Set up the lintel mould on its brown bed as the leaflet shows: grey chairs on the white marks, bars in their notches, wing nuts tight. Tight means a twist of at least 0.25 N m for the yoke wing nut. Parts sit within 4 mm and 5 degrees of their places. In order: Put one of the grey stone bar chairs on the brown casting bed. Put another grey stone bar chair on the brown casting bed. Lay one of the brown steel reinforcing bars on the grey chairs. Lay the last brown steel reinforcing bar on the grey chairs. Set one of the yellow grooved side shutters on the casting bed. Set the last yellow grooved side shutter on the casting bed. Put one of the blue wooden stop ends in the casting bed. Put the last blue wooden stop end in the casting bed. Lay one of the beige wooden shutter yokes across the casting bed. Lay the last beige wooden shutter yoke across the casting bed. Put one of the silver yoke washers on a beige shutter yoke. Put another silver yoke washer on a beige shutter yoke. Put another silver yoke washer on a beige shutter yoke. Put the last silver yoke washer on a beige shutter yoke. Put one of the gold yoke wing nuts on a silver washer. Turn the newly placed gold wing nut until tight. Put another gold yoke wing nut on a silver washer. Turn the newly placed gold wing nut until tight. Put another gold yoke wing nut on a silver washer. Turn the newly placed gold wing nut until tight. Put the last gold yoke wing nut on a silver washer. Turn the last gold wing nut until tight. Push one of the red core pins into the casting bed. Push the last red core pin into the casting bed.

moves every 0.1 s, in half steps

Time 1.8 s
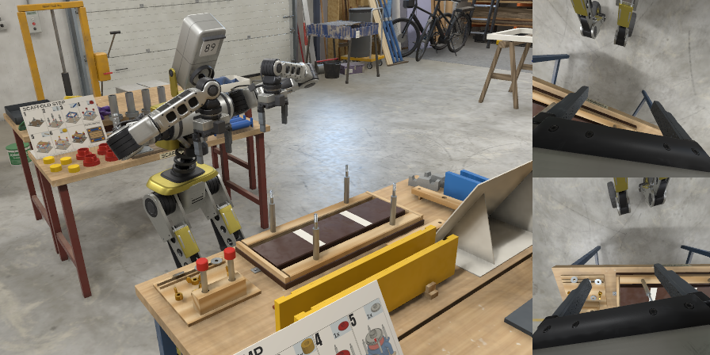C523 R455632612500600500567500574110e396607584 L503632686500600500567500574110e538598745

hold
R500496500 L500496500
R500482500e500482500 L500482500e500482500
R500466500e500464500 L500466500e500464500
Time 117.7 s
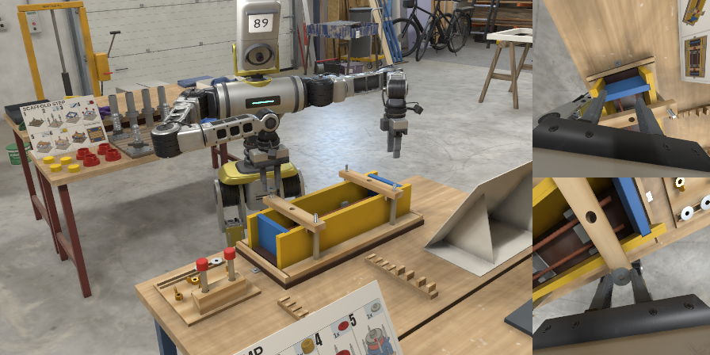C523 R498653596501600500406501466031e428605577 L601645635500600499509499400050e613596706

hold
R500502500
hold
hold
R500512500
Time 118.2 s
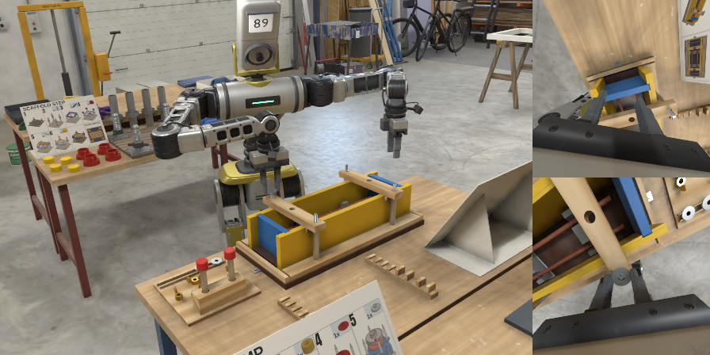C523 R498655595501600500406501466031e428605577 L601645635500600499509499400050e613596706

R500522500
R500524500
R500520500
R500512500
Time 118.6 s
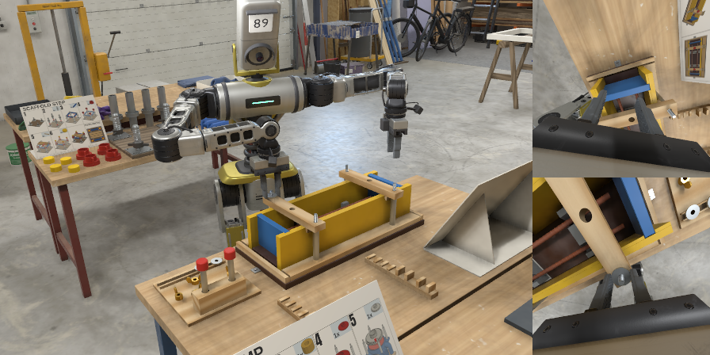C523 R498660595501600500406501466031e428608577 L601644635500600499509499400050e613596706

hold
hold
R500500500500500500517
hold
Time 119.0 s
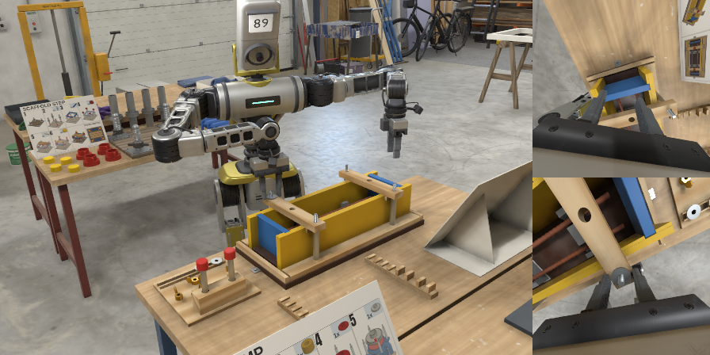C523 R498660595501600500406501466038e428608577 L601645635500600499509499400050e613596706

hold
hold
R500490500
R498472500500502500500
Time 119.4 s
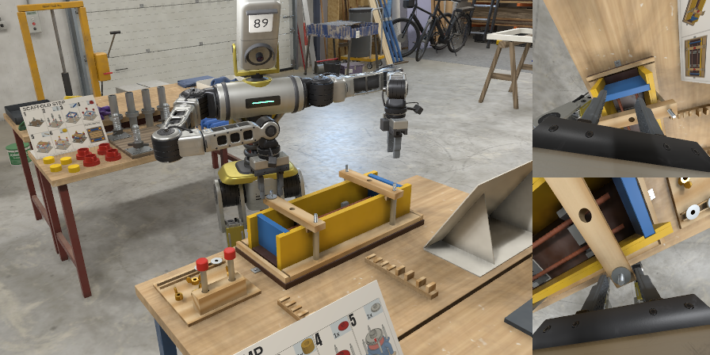C523 R498659595501600500406501466048e428608577 L601645635500600499509499400050e613596706

R488452496500506500500
R468440490500514500503
R440448483500526500500
R408470475500538500500
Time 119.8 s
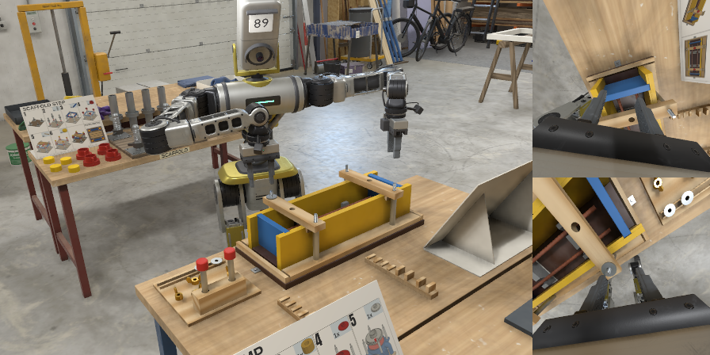C523 R491648594502600499403501476051e420602578 L601645635500600499509499400050e613596706

R386486472500546500500
R376494474500550502500
R372496478502552502500
R370498482502552502500
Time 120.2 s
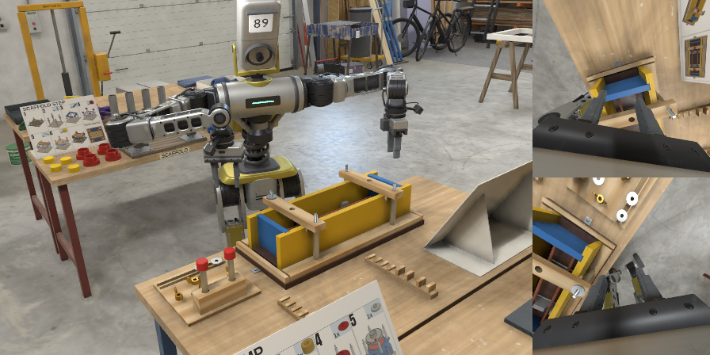C523 R462646588501600499402501517051e393601590 L601645635500600499509499400050e613596706

R370498484500552500500
R370498490500552502500
R370498494502554502500
R370498496502554502500
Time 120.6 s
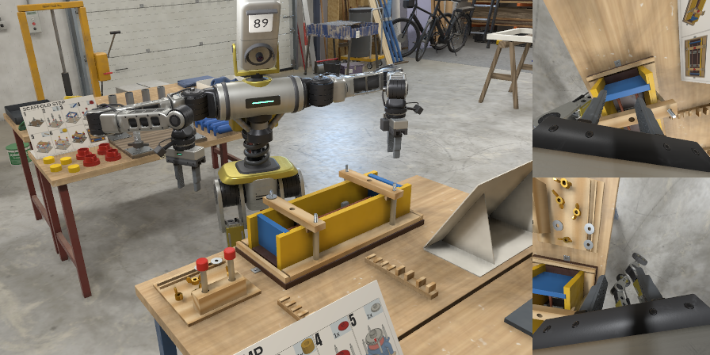C523 R434646586501600500416501554051e371599615 L601645635500600499509499400050e613596706

R374496498500552500500
R380496504500548500500
R400498505502542502500e477492588
R428498505502530502500e491500556
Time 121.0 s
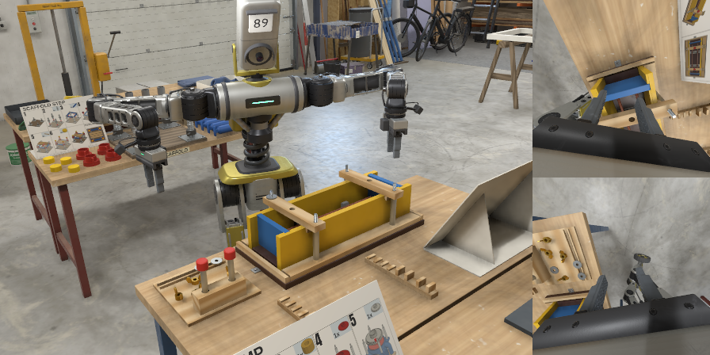C523 R412645587501600500437501577051e363596640 L601644635500600499509499400050e613596706

R460498503500518502500
R484500500
hold
hold
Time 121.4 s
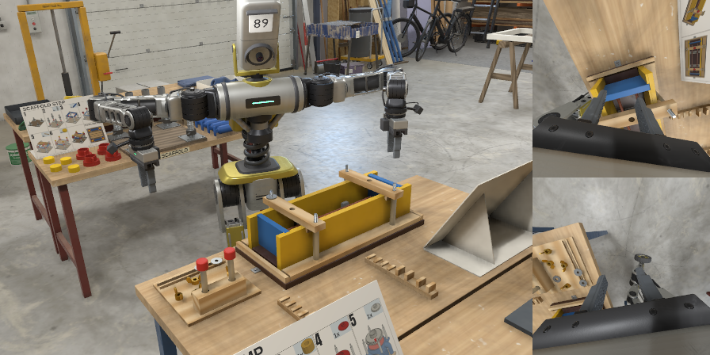C523 R407645587500600500443500582051e362596644 L601645635500600499509499400050e613596706

hold
B499500504
B496500515
B493500531
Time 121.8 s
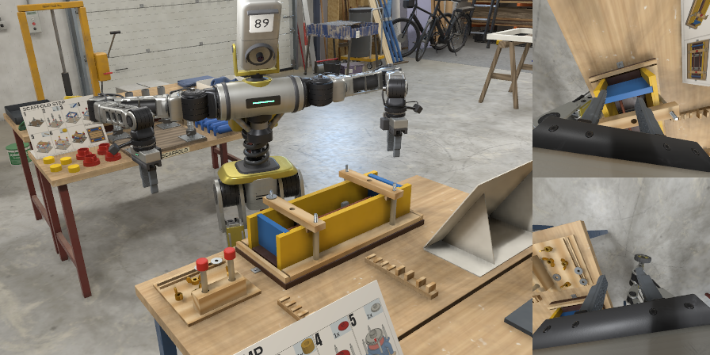C523 R409645585500600500440500580051e363596642 L602645639500600500512500401050e613596708

L500500504 B489500546
R502500500 L500500504500498500500 B486499558
B484499566
L500500502 B484499570
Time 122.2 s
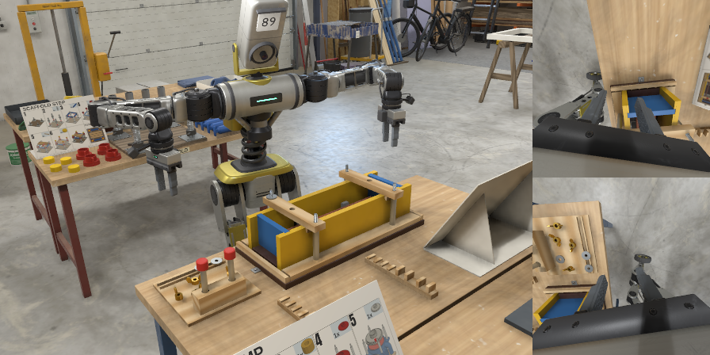C523 R425645579500600500427500568051e368596627 L604644666500600500530499405050e604596734

B484499569
B485499564
B487499554
B490499542
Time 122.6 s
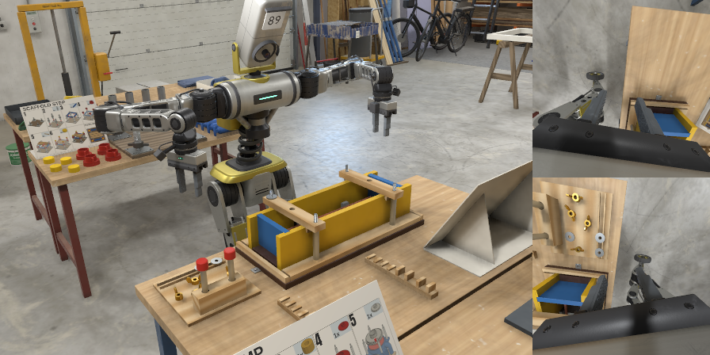C523 R441645575500600500416500554051e378596611 L602645693500600499547499412050e588596762

L500500496 B493500527
B497500512
R498500500 B500500509
B501500519
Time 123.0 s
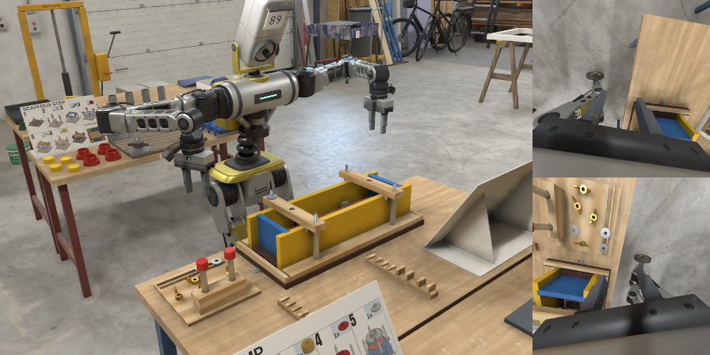C523 R446645574500600500413500550051e381596607 L601645699500600500551499414050e583596769

B500500534
R502498502 B500500547
R502498500 L500500502 B500500558
B500500566
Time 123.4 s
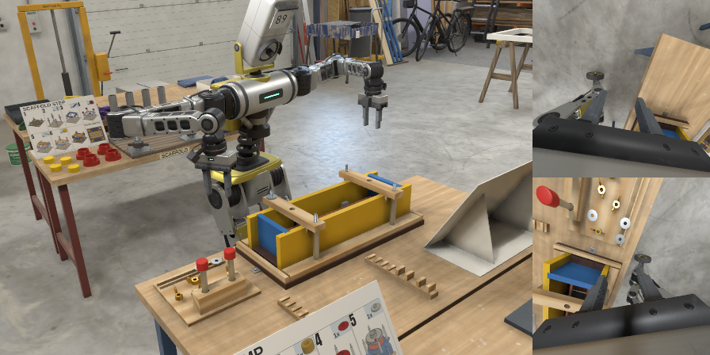C523 R461645570500600500408500539051e393596595 L599645714500600500561500421050e572596781

R502500500 L500500502 B500500572
B500500574
B500500574
B500500570
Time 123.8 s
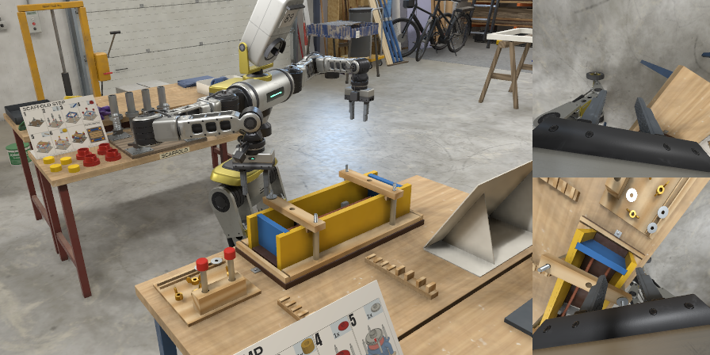C523 R490645569500600500401500515051e416596577 L589645743500600500579499438050e549596799

B500500564
B500500555
B500500544
L500500498 B500500531
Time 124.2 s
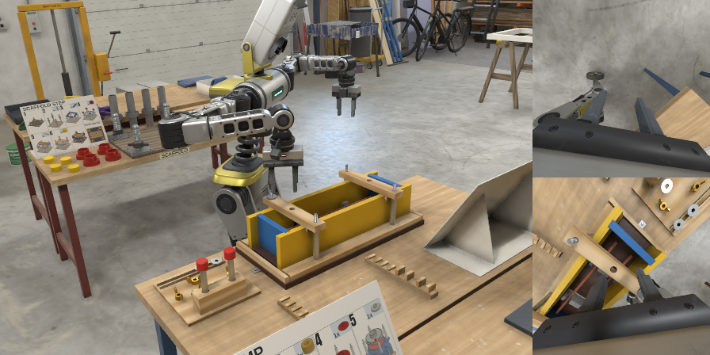C523 R509645572500600500400500500051e436596568 L579645759501600500587499451050e530596809

L502500498 B500500516
R496500498 L502500498
hold
hold
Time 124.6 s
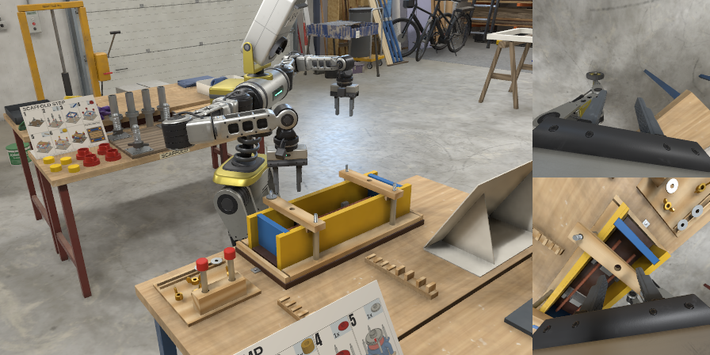C523 R510645572500600500400500498051e438596567 L579645760500600500588499452050e527596810

L500500500
hold
hold
R484510496500502500500
R466520492500504500496
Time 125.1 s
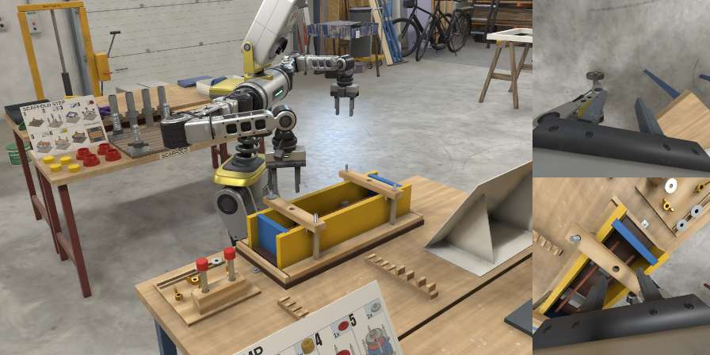C523 R508646571500600500400500499051e437596568 L579645760500600500588500452050e527596810

R442534489500506500500
R422546485500508500500
R406558481500508500500e417484571
R400564479500510500500e421488577
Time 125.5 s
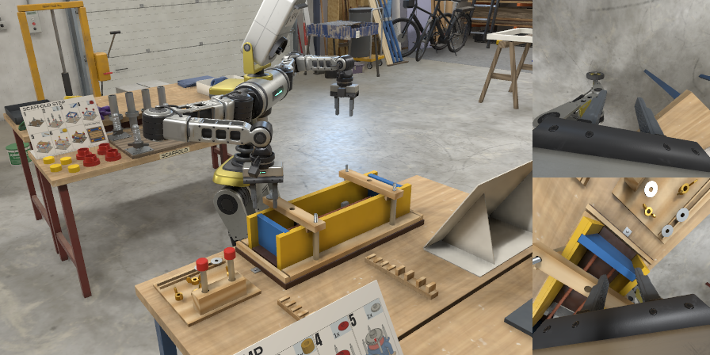C523 R490657568500600500400500505047e422593579 L579645760500600500588500452050e527596810

R400570479500510500500e437486573
R406576479498510500500e453488563
R410582481498510500500e467494550
R416584483500508500500e476500536
